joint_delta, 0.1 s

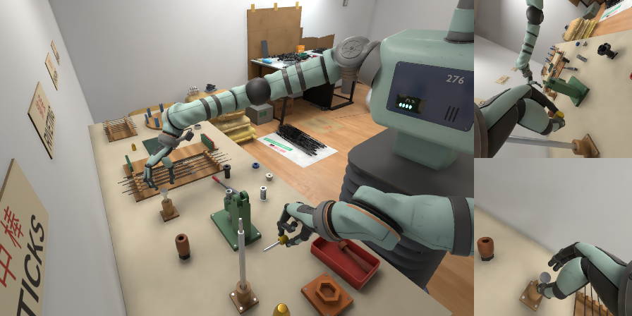R joints 52 54 -32 51 99 -58 18, 653 -411 124, 3 35 -94, 100 -9 0, 35, tips 12 15 105, 18 63 105, 3 63 105. L joints 83 41 -83 86 120 -31 -48, 535 -27 162, 28 -22 -93, 9 97 -21, 4, tips 13 -28 104, 14 -52 105, 5 -38 52. Torso joints 254. Camera 806 206 578, -48 -70 -53, -81 58 -4

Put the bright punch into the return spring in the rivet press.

R499499499500497502500501t500500500m500501500 L500499500499501499499496t501492498i501508497m500500500
